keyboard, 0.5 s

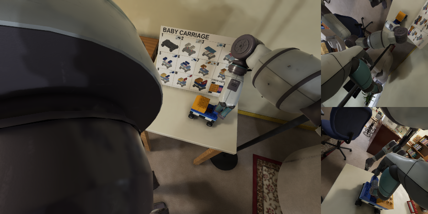R 260 558 286, -4 100 -6, -46 -7 -88, 7, tips 24 39 133, 26 78 136, 9 55 79. L 365 37 379, 84 44 32, 9 -69 71, 53, tips 22 -8 153, 21 -108 154, 9 -54 93. Base. Head 67 62. Camera 1444, 0 88 48, 100 0 0

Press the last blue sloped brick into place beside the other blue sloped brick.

R> f5 q1 x7
